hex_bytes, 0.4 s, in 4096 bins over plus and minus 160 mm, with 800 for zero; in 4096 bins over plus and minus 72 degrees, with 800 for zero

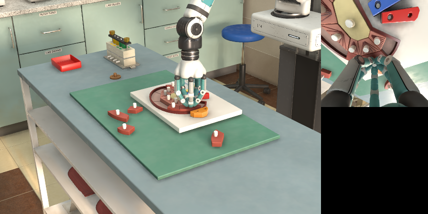R 73 682 1508, -2 99 -13, 58 -9 -81, 9, tips 0 -12 146, 11 -4 146, 7 10 146, -7 10 146, -12 -4 146. Base. Camera 1586, -2 42 91, 100 4 0

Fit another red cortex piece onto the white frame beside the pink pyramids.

7FE80880D800800800E1E80079081186B7D681184C85E8137C185D8137967E1812800800800
